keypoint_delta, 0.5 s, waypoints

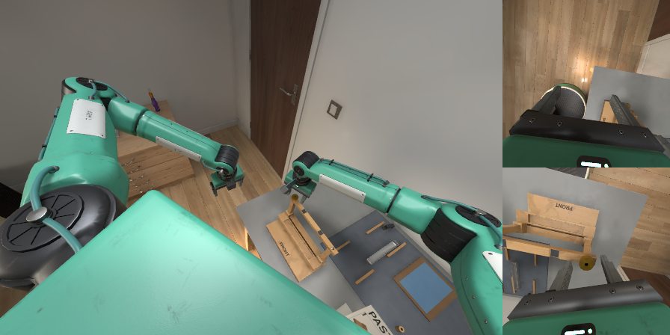R 188 671 398, 2 100 0, -77 1 64, 56. L -95 622 409, -9 98 15, 89 1 46, 97. Base. Head 32 50. Camera 934, 0 77 64, 100 0 0

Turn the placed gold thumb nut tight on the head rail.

R500500499513499576487500427 L500500500500500500500500500
